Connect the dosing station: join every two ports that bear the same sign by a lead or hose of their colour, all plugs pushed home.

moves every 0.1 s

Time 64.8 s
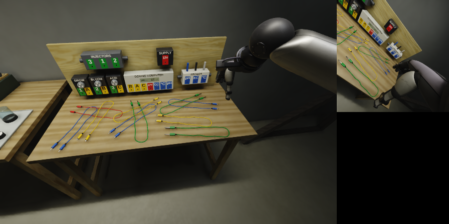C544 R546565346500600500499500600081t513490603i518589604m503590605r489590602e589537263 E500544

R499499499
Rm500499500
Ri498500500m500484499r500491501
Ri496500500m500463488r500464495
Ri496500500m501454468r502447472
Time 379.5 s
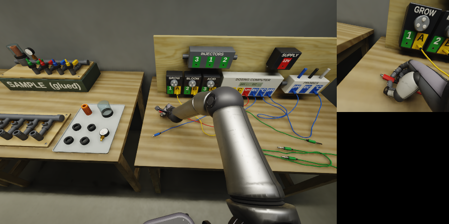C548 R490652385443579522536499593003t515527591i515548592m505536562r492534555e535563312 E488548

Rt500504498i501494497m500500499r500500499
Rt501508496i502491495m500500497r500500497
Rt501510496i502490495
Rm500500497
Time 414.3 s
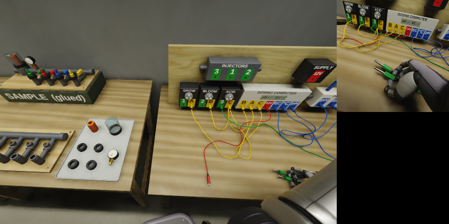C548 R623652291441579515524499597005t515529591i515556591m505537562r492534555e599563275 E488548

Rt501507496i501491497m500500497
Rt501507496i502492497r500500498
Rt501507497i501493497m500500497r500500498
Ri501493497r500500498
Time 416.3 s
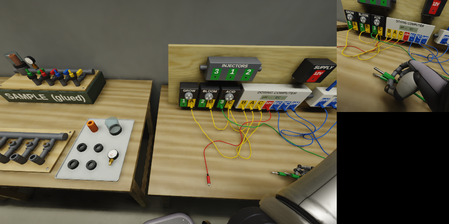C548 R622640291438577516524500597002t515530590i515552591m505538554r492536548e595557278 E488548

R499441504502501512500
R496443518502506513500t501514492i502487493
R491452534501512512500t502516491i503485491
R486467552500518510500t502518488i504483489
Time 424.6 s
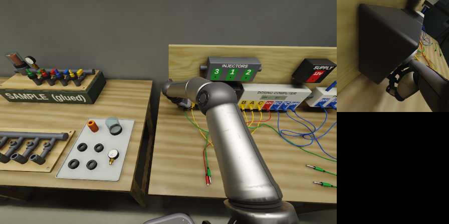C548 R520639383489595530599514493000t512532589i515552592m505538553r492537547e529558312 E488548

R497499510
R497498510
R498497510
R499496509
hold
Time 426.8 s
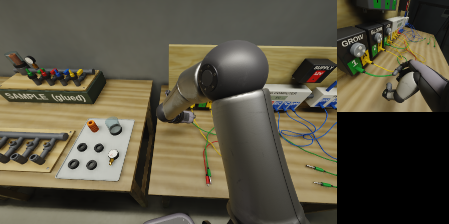C548 R518625354492580560599514495013t514521591i514557591m505537562r492534555e522529294 E488548

Rr500500501
hold
R500500499500500500500
hold
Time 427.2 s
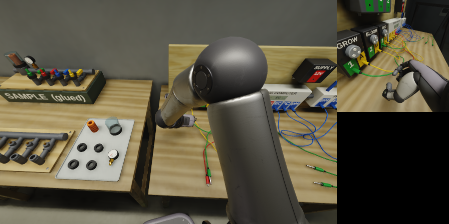C548 R519625351493578562599513494013t514521591i514557591m505537562r492534556e519527290 E488548

hold
hold
B501497495
B502490482
B504481464
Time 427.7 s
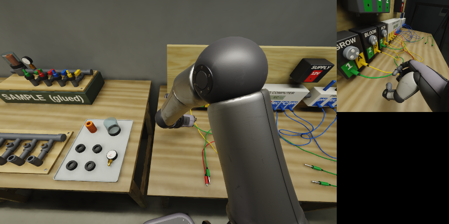C548 R519625351493578562599513494013t514521591i514557591m505537562r492534556e522527291 E488548

B505473448
B506468439
B506468439
B505472448
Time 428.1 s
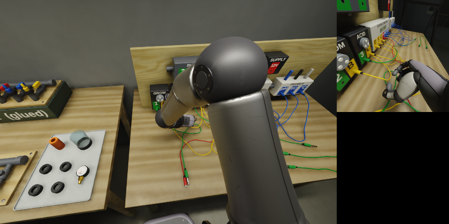C548 R519625351493578562599514494013t514521591i514557591m505537562r492534556e519527290 E488548

R498499498500500500500 B504481463
B502491483
hold
hold
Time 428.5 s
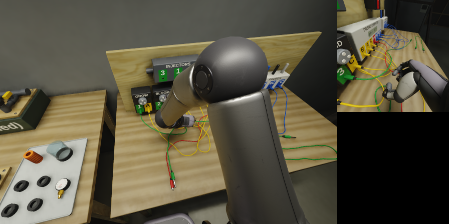C548 R518625351493578562599514494013t514521591i514557591m505537562r492534556e519527290 E488548

hold
hold
hold
hold
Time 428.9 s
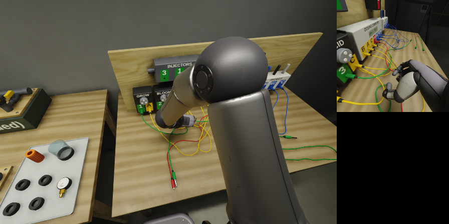C548 R518625351493578562599514494013t514521591i514557591m505537562r492534556e519527290 E488548

hold
R514497503505494498500t501499500i500501500
R529494507511488496500
R546491508515482494500t500499500e493494490
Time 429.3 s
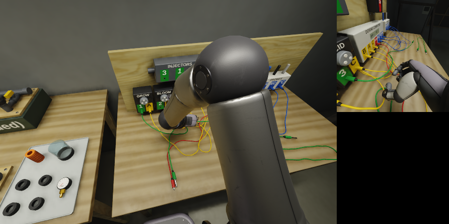C548 R522624352491575566599512500014t514521591i514558591m505537562r492534556e519526289 E488548

R554489506517479494500e509495498
R561488503517477495500
R566487500517476497500
R571487495517475499500
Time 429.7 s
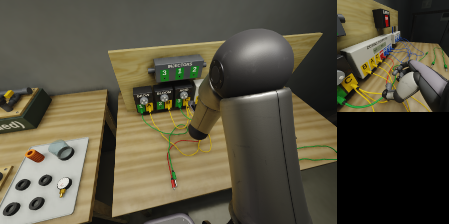C548 R542620355478562575597503526014t514521591i514558591m505537562r492534556e529524290 E488548

R574488488515474500500e588503500
R576489482512474500500e586505489
R576492476508474499500e578507480
R576494472505474498500e571510475
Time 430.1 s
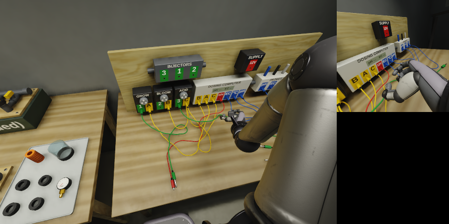C548 R567615351456550574585497553014t514520591i514558591m505537562r492534556e557525288 E488548

R576499468501474497500e559514477
R576503465498473496500e549520483
R574508463495472494500e541527492
R572512462493471492500
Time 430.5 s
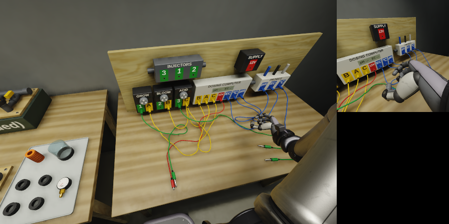C548 R590615341439551561568494573014t514520591i514558591m505537562r492534556e575531282 E488548

R570516461492469490500
R567519460491468488500
R565522460491467486500
R562525461492466484500
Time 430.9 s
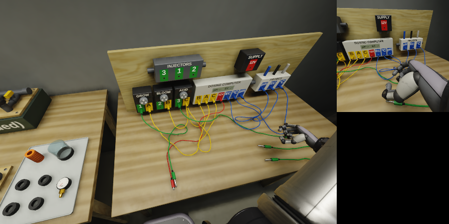C548 R616622326428564527532496595014t514520591i514558591m505537562r492534556e588546282 E488548

R556528464493467483500
R546531468495471484500
R526533477497480488500
R508531486499489492500
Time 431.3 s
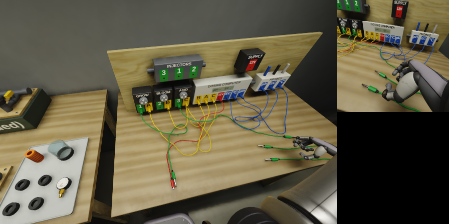C548 R632633314436577498498500600014t514520591i514558591m505537562r492534556e599568275 E488548

R498520495
R496509499
hold
hold
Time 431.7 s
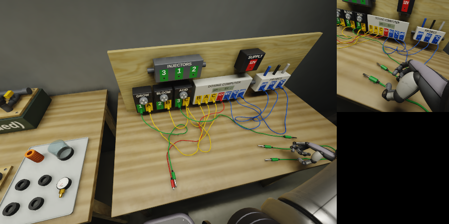C548 R632639312439579496494500600014t514520591i514558591m505537562r492534556e600571274 E488548

hold
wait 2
R498499501
R497499501
hold
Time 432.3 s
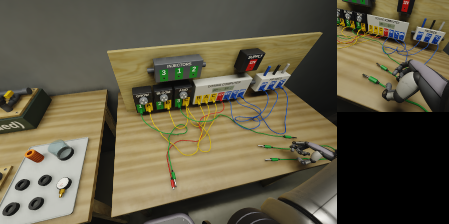C548 R632639313439579496494500600014t514520591i514558591m505537562r492534556e600570275 E488548

hold
hold
R487506500
R475512500500501500500e494484508
R467517500e492482511
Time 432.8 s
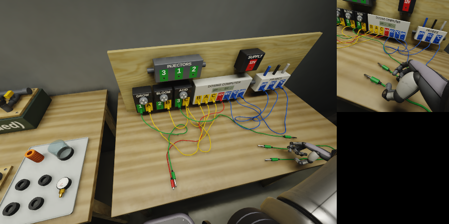C548 R629641313439579496494500600014t514520591i514558591m505537562r492534556e598568277 E488548

R468518500500501500500
R476519500
R484519500
R492518500
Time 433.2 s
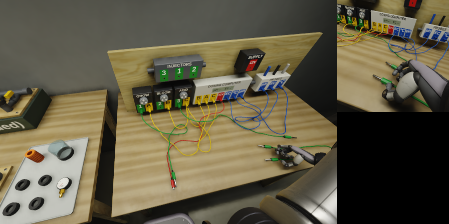C548 R620647313439579497495500600014t514520591i514558591m505537562r492534556e597565279 E488548

R496515499
R498510499
hold
hold
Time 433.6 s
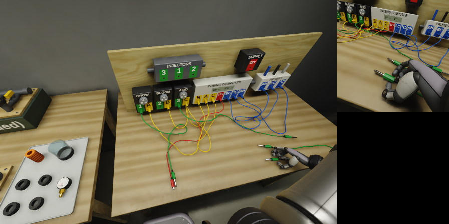C548 R619652313438579497495500600014t514520591i514558591m505537562r492534556e598568278 E488548

Rt500504500i500496500
Rt500505500i500495500
Ri501495500
Ri501495500
